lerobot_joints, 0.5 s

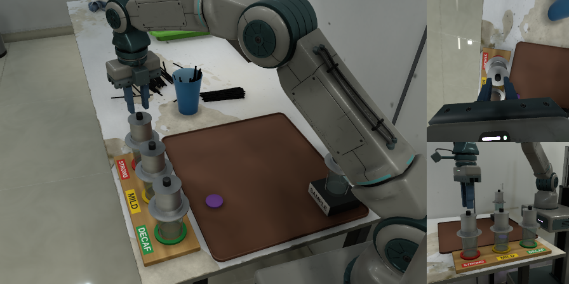R joints -33 45 2 61 -1 73 18, 594 359 203, 0 0 -100, 29 -96 0, 26. Torso joints 448. Camera -229 427 743, 74 -23 -63, -29 -96 2
{"j1.pos": -32.9, "j2.pos": 45.1, "j3.pos": 1.9, "j4.pos": 61.5, "j5.pos": -1.2, "j6.pos": 73.4, "j7.pos": 17.7, "grip.pos": 23, "t1.pos": 448.0}

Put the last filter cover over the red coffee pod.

{"j1.pos": -34.1, "j2.pos": 43.8, "j3.pos": 2.1, "j4.pos": 50.3, "j5.pos": -1.3, "j6.pos": 85.7, "j7.pos": 18.8, "grip.pos": 64, "t1.pos": 448.0}
